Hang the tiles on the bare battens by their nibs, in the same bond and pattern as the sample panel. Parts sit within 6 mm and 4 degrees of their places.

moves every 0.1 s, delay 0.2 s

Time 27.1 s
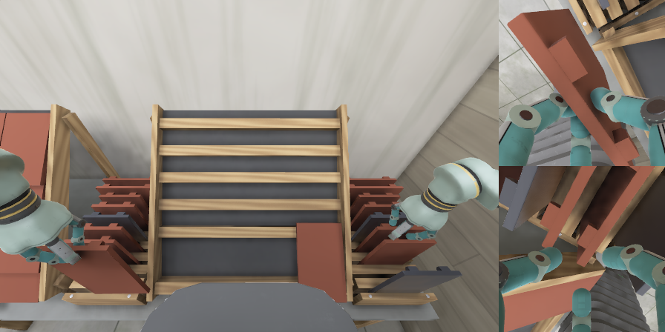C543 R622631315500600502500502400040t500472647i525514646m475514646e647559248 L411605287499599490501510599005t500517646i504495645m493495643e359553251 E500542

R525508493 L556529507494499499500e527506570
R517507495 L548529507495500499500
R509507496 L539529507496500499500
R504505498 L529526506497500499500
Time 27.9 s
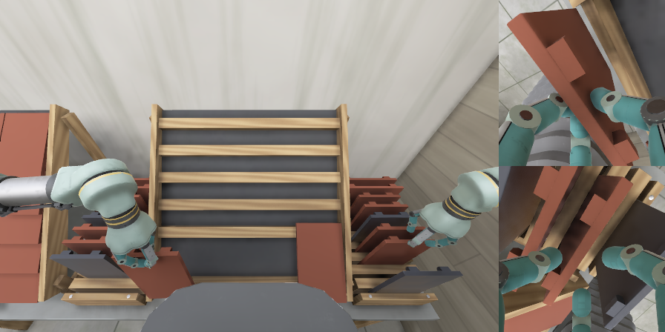C543 R633635312500600500500500400040t500472647i525514646m475514646e647559244 L439622291500598480500520598005t500517646i504495646m494495644e373558283 E500542

L501502500
Lt500473483i474522473
hold
hold
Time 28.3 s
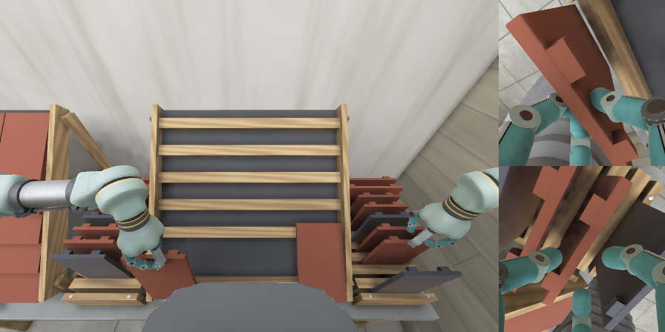C543 R633635312500600500500500400040t500472647i525514646m475514646e647559244 L441626292500598479500521598005t500516646i504495646m494495644e374560284 E500542

R500500499t500504500i497498500m503498500 L500498498
R501502499t500505500i496498500m504498500 L500502498
R501506499i496498500m504498500 L500508499
R501509499t500503499i496498499m504498499 L499514500500500501500
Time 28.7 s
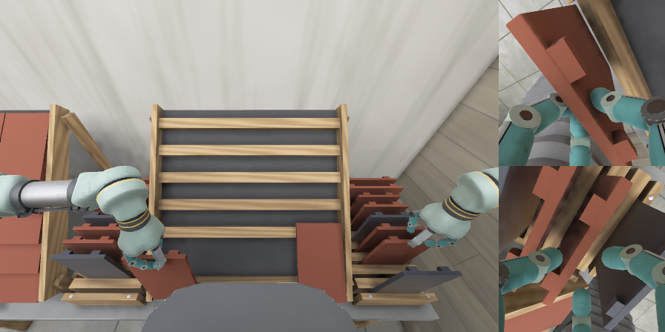C543 R633635312500600500500500400037t500474647i523513646m477513646e647559244 L441626292500598479500521598005t500516646i504495646m494495644e374560284 E500542

R500512499t500509496i489494495m511494495 L499516505
R500515498t500502499i497498499m503499499 L499515511501500501500
R499517498t500505499i494497498m506497498 L500509520502500500500
R499517498t500495503i505503503m495503503 L500503527503500500500t500473484i471520471
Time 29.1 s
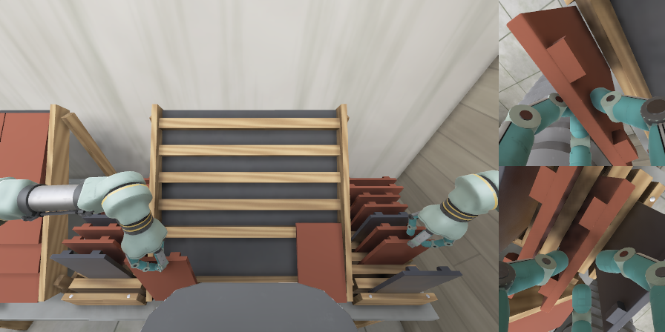C543 R633638312500600500500500400020t500481644i516509644m485509644e647560245 L441631292499598479500521598005t500516646i504495646m494495644e375563285 E500542

R499515499500500500500t500496502 L500499534505500500500
R500513499 L499498538506500500500
R500510499 L499500541507500500500
R500507499 L498502541507500500500
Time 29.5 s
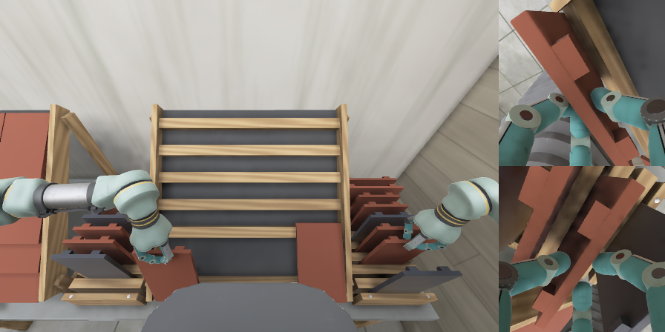C543 R633644312500600500500500400027t500478647i519511646m482511646e647561246 L441634300499598481500519598005t500517646i504495646m494495643e377564288 E500542

L498505540507500500500t500471482
L498508538507500500500
L498511536507500500500
L498513533507500500500
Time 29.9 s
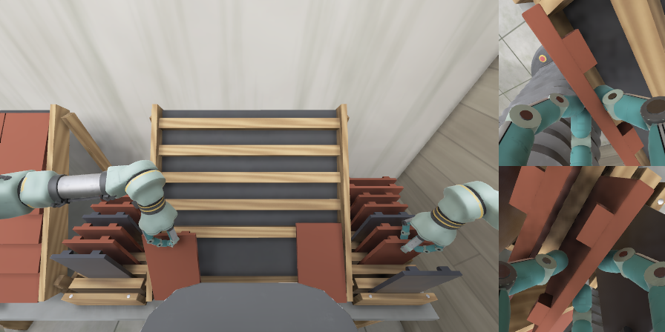C543 R633647312500600500500500400029t500477647i520512647m481512647e647562247 L440636311499599486500514599006t500520648i503495645m494496643e379564290 E500542

L498514529508500500500t500468480
L498515525510500500500
L498514521512500500500e504508502
L498512517513500500500e501507499
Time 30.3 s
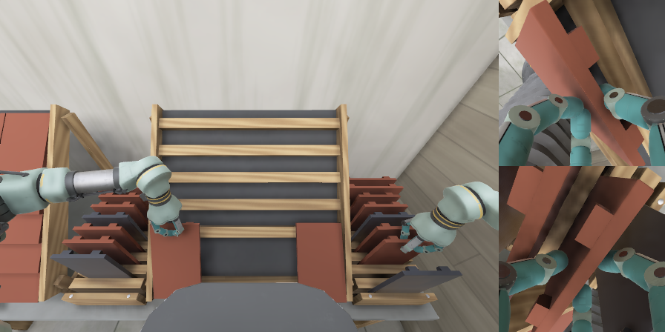C543 R633647312500600500500500400029t500477647i520512647m481512647e647562247 L440641322499599489500511599009t500522649i502493645m493494642e382567294 E500542

L498510513513500500500e500506498
L498508510513500500500e498506496
L499507507512500500500e497508495
L499506505512500500500e497507495
